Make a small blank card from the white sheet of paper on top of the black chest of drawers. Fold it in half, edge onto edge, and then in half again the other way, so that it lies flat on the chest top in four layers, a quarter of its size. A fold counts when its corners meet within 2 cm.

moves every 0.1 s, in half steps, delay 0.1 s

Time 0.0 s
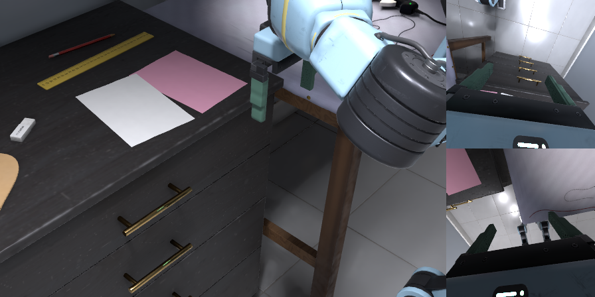C538 R554640549500600500567500574110e620595588 L525639458500600500433500426110e544588383

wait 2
L494500501503496500500
L484500501506492499500
L474498500508486499500e495522494
L466498502511482499500e493530492
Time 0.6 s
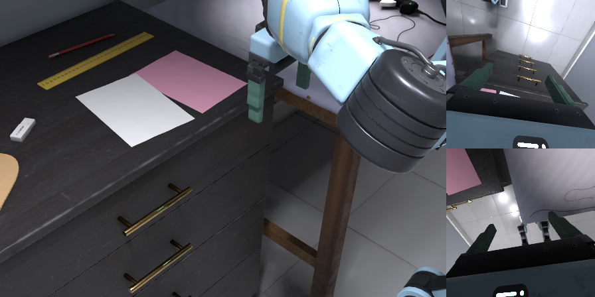C538 R554640549500600500567500574110e620595588 L522638458501600504437503422110e544590382

L457500500512476497500e490538493
L449504501516472495500e488548493
L440506502518468493500e484556495
L435512503519464492500e480560503
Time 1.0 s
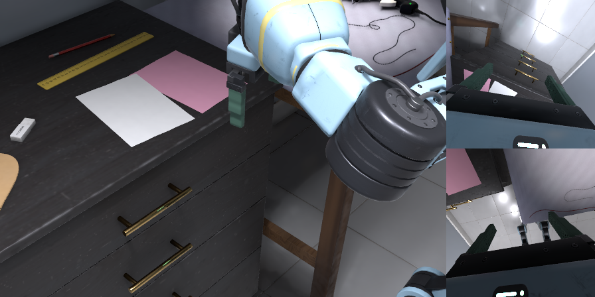C538 R554640549500600500567500574110e620595588 L511639458502599516454515412110e541600381

L431518505519462489500e477566507
L427524510517462488500e471570515
L425530516515462484500
L427540522512462481500e463566535
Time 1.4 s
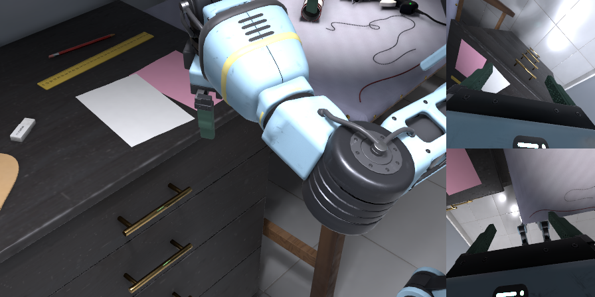C538 R554640549500600500567500574110e620595588 L496644460506595529483530406110e535615384

L430544532510462480500e463562545
L433544544507464480500e458552558
L437546555503466480500e454544570
L443542565499468482500e455534579
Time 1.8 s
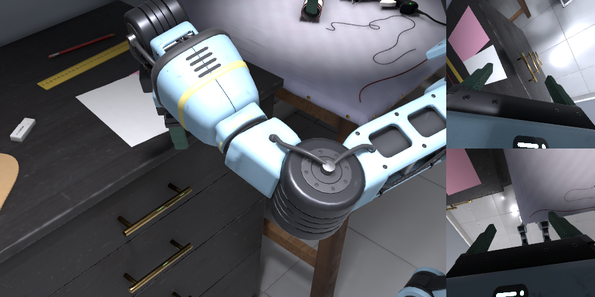C538 R554640549500600500567500574110e620595588 L481653469512592537513535407110e526627397

L448538571493470482500e457526588
L453530577488474486500e460510595
L459522580486476489500e464498596
L465510579485476493500e468484594
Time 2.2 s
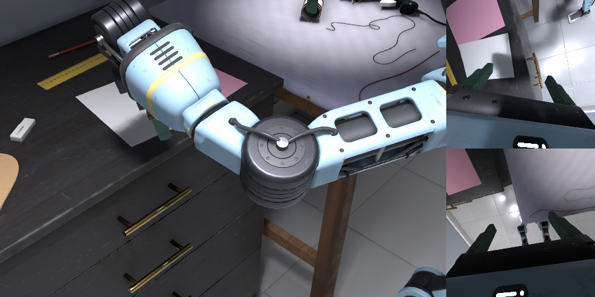C538 R554640549500600500567500574110e620595588 L471660485516593533535526410110e517630417

L470502575482476497500e474474593
L478498574478480499500e481470597
L487494573477484500500e488468597
L490488565479486501500e496460588
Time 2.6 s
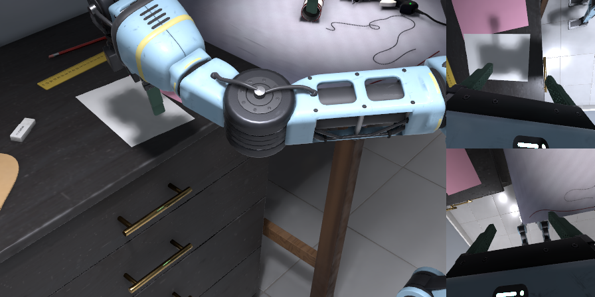C538 R554640549500600500567500574110e620595588 L466660501514597521549511414110e513624438

L490480555481486505500e499458580
L490474545481486508500e506458568
L492470537481486511500e508460559
L491468528486486512500e507466550
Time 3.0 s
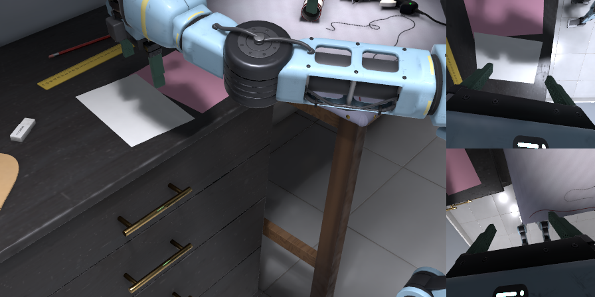C538 R554640549500600500567500574110e620595588 L464655511508599508558502418110e513615454

L493468522490490510500e508466539
L493474515491492508500
L494480511492494507500
L497486508496496505500
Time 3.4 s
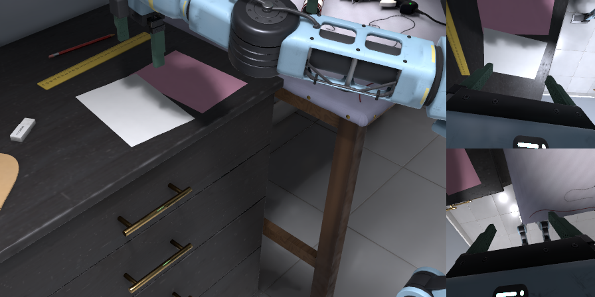C538 R554640549500600500567500574110e620595588 L463649515501600501563500422110e515609461

L499494504498498503500
hold
L500500500
hold
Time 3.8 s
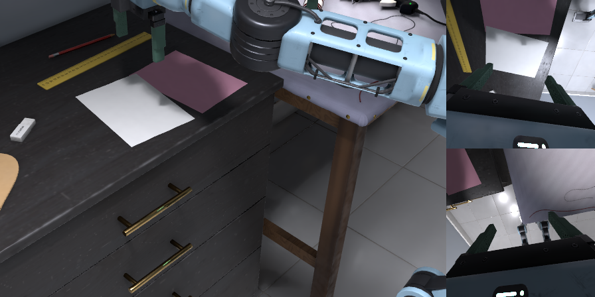C538 R554640549500600500567500574110e620595588 L462648516500600500564500423110e516609462

hold
R500506500e496516502 L500508500e498516499
R500522500e492544504 L500524500e495548506
R499540502e488566509 L500544500500500497500e494576511
R499550502498500499500e488574509 L499554502e495586514
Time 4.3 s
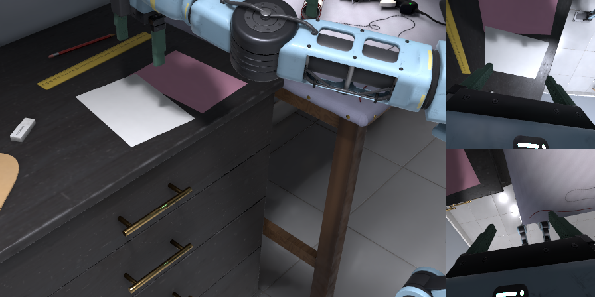C538 R554644549500600500567500574110e619604589 L462653516500600500564500423110e515618463

R500552500e488574509 L500554500e496588512
R501546498e490564507 L500544500e497578513
R500534500502500501500e491554505 L500532500e497566513
R500520500e490542503 L502516501e497546508
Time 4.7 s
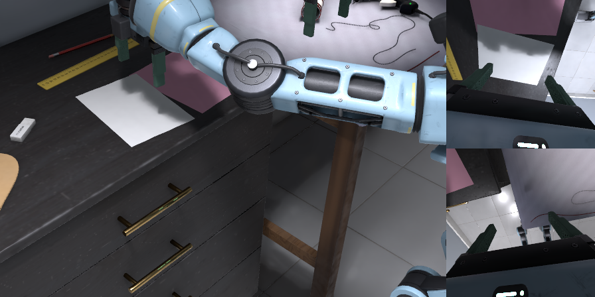C538 R554654550501600500567500574110e617618590 L462663516501600500564500423110e514635465

R500504500e494520501 Le499516502
R501496498
L501498498
hold
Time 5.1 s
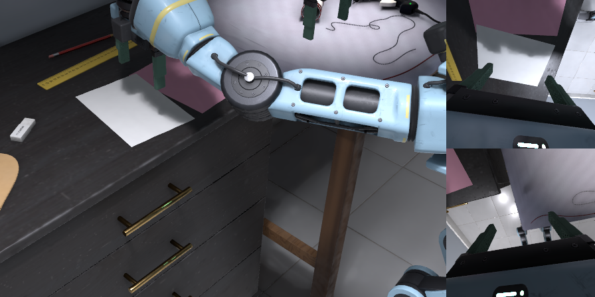C538 R554654549500600500567500574110e616620590 L463663516500600500564500423110e514636466

hold
L485544516
L475586529500500503500
L482594524
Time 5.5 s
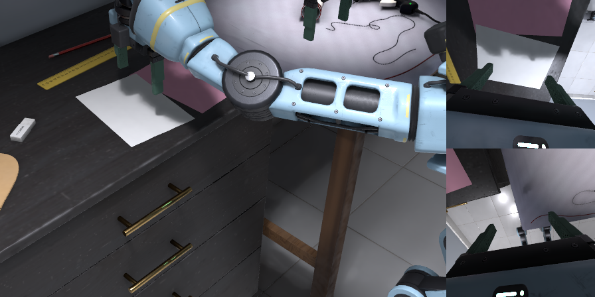C538 R554655549500600500567500574110e616620590 L459675519500600500564500423110e515638469

L492572507
L498548499
L500530500
hold
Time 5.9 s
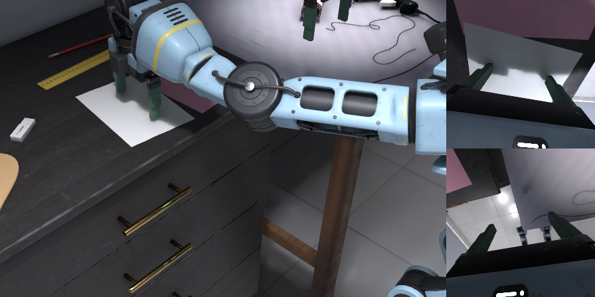C538 R554655549500600500567500574110e616620590 L459684520499600500564501423110e515644469

L500506500
hold
hold
hold
L500508500
hold
L500510500
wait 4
L500510500500500500490
L500512500500500500490
L500512500500500500490
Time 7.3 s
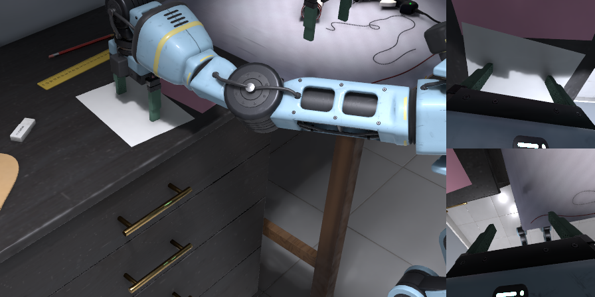C538 R554655549500600500567500574110e616620590 L459684520499600500564501423103e516644469

L500510500500500500496
hold
L500512500500500500497
hold
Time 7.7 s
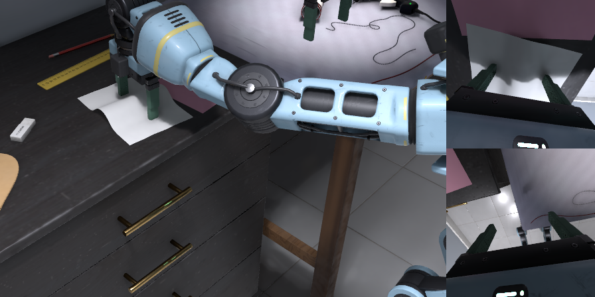C538 R554655549500600500567500574110e616620590 L459684520499600500564501423094e516644469

hold
L500510500501500498490
L498510499501500498490
L498512499500500500497
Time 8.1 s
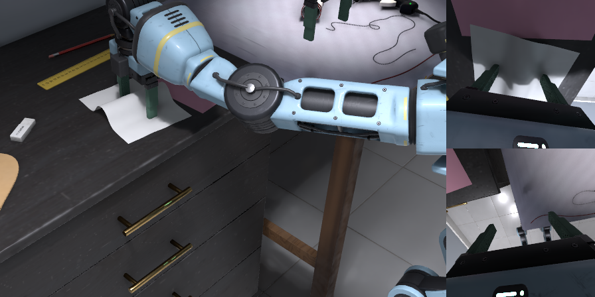C538 R554655549500600500567500574110e616620590 L459684520500600500563501423085e516644469

hold
hold
L498510499
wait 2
L498500499500500500490
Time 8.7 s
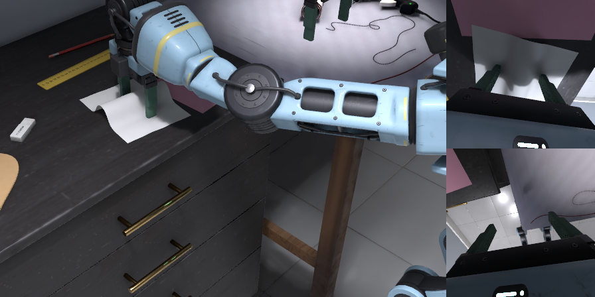C538 R554655549500600500567500574110e616620590 L459684520499600500563501423082e516644469

L498492499500500500490
L500482500500500500490
L500474500500500500490
L499472502500500500490
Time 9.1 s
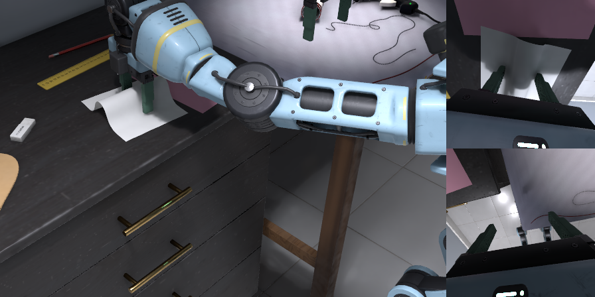C538 R554655549500600500567500574110e616620590 L459680519499600500563500423055e515643469

L499472502500500500490
L502472501500500500490
L503472500500500500490
L500474500500500500490
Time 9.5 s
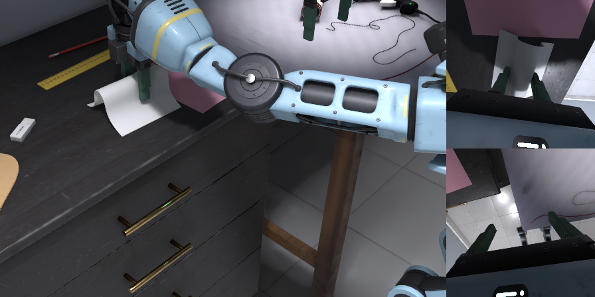C538 R554655549500600500567500574110e616620590 L459674520499600500564500423042e515639470

L500478500500500500490
L500488500500500500490
L500496500500500500490
L498500499500500500490
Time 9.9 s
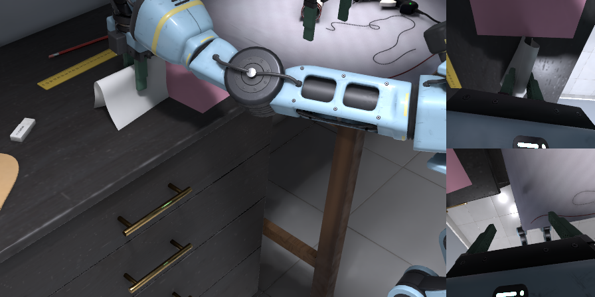C538 R554655549500600500567500574110e616620590 L459671520499600500563500423022e515637471

L500500500500500500490
L500500500500500500493
L500500500500500500494
hold
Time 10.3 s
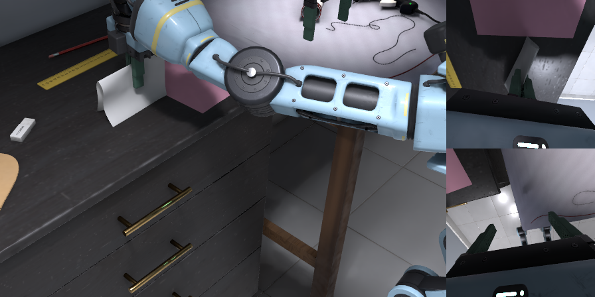C538 R554655549500600500567500574110e616620590 L459671520499600500563500423002e515637471

hold
hold
L500500500500500500518
L501498498498500499519
L501504498
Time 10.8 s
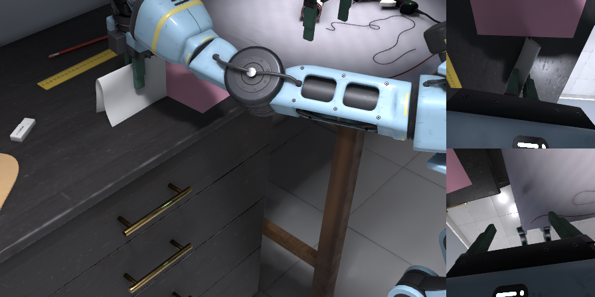C538 R554655549500600500567500574110e616620590 L459671519500600500563500423021e515637471

L500512500
L500522500
L500524500501500498497
L500520500501500498509
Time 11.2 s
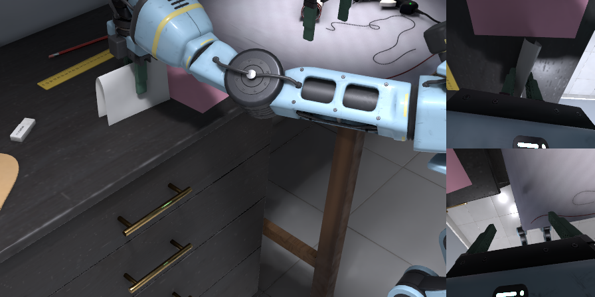C538 R554655549500600500567500574110e616620590 L459675519501600500563500423018e515639471

L500512500500500500500
hold
hold
L500500500500500500490
L500502500500500500490
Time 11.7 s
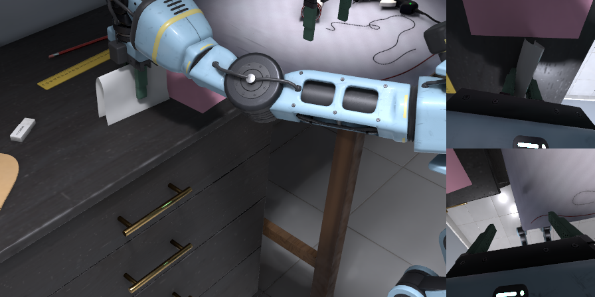C538 R554655549500600500567500574110e616620590 L459676520500600500563500423020e515640471

L500502500500500500490
L500502500500500500495
L500500500
hold
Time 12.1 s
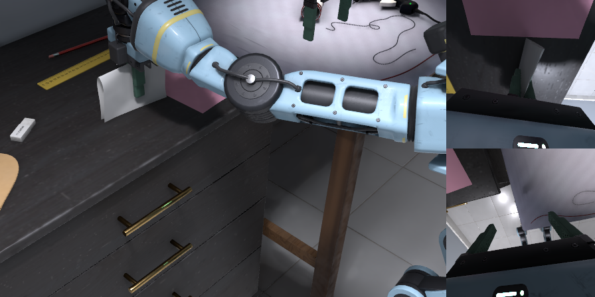C538 R554655549500600500567500574110e616620590 L459677520500600500563500423002e515640471

hold
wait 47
L497486490507522508500
L493474482514544518500
L491474473516556528500
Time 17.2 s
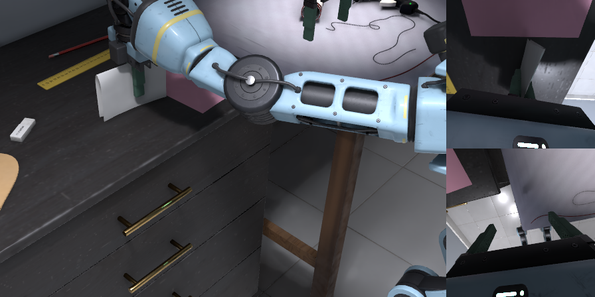C538 R554655550500600500567500574110e616620590 L459675518496600503555504416002e514644464

L491480473517562533500e488534397
L490480470517568543500
L490476467517570553500
L488474466515568559500
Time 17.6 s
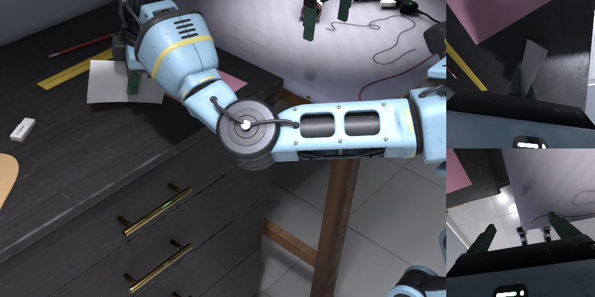C538 R554655549500600500567500574110e616620590 L457670512474594522506524403002e513651440

L487476465512566567500
L487480465508558572500
L490486464507550576500
L490490464505542579500
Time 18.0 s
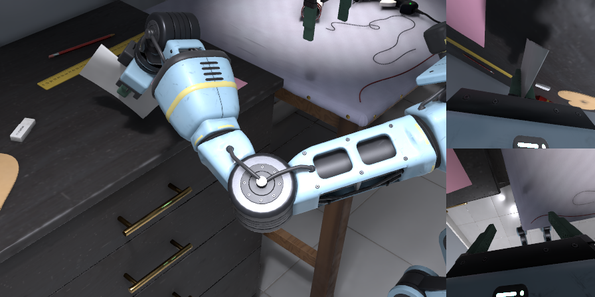C538 R554655549500600500567500574110e616620590 L454665503444567549447516417002e519654412

L488492463506534580500
L492492468507524573500
L498490476506516558500
L500490480507510546500
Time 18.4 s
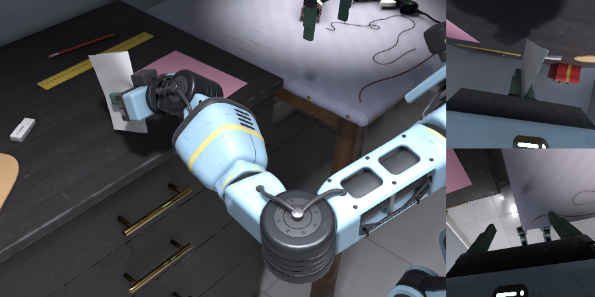C538 R554655549500600500567500574110e616620590 L453664497430534562431488428002e529648394

L497488480508506542500e522508474
L497488480510504540500e525538484
L499490479512502537500
L507522475509500525500
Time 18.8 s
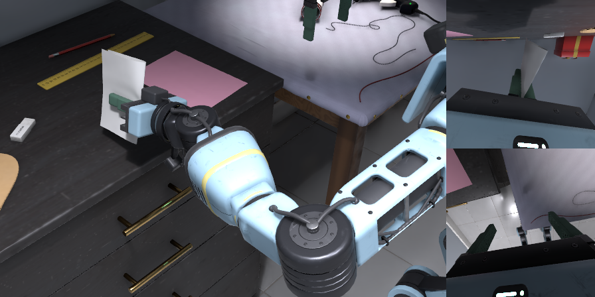C538 R554655549500600500567500574110e616620590 L453661493427508567433472431002e534656390

L517556475
L525570491
L528566509500500503500
L524554518
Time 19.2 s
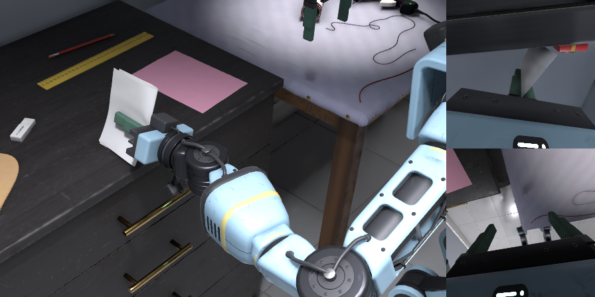C538 R554655549500600500567500574110e616620590 L457672490426500567436469430002e543673391

L516540515
L508522509
L504510505
hold
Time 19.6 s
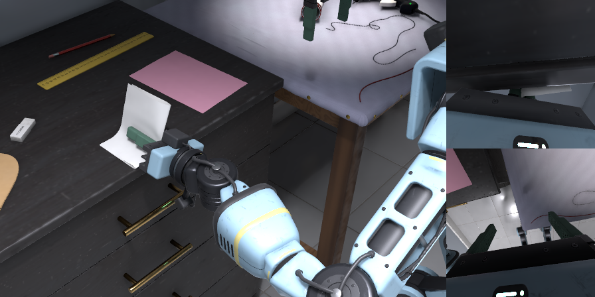C538 R554655549500600500567500574110e616620590 L460679493426499567436469430002e546679393

L500500500
hold
hold
L500500500495500504500
L503500502466498527500
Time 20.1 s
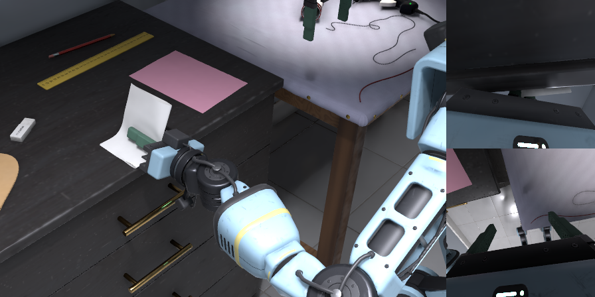C538 R554655549500600500567500574110e616620590 L460679493426500567436467430002e546678393

L508498506439498554500e473452486
L510498510426500567500
L507498510422500569500
L507500510421500570500
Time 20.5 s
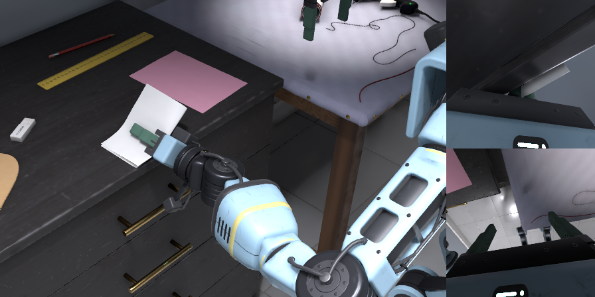C538 R554655549500600500567500574110e616620590 L462679494426500567464415461002e540668391

L508500509421500570500
L510500510421500570500
L510498510422500569500
L508500509422500569500
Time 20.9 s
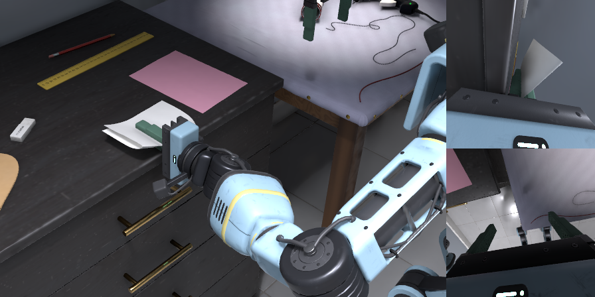C538 R554655549500600500567500574110e616620590 L464679497426500567515402517002e534659391

L508500509421500570500
L508500509418502568500
L509502512417502565500
L507502510418502563500
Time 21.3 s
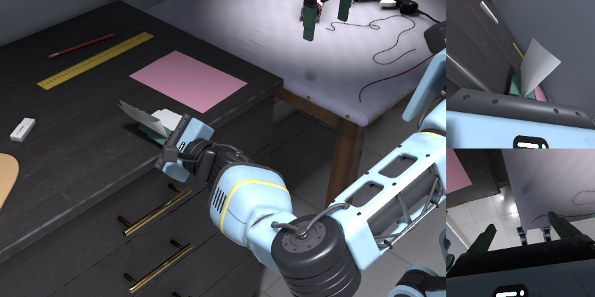C538 R554655549500600500567500574110e616620590 L466679498426502567556447564002e532655392

L510504510416504564500
L510502510416506564500
L508502509416508564500
L508502509418508568500
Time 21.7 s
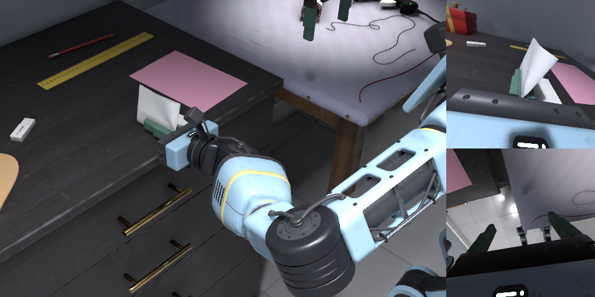C538 R554655549500600500567500574110e616620590 L468680501426508567567521571002e530651394

L510500510419508569500
L510502510421510570500
L508502509421510570500
L507502510422508571500
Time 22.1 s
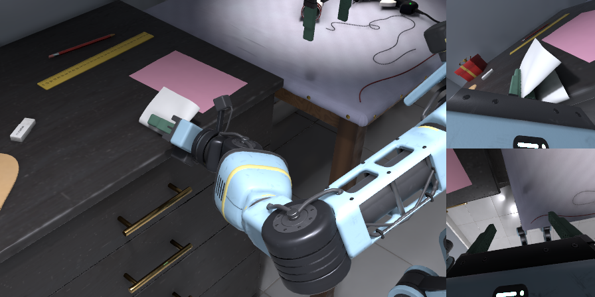C538 R554655549500600500567500574110e616620590 L469680503426509567542584535002e528651395

L507504510425508571500
L507504508437506562500
L505504506452504549500e494498508
L503504502471502528500
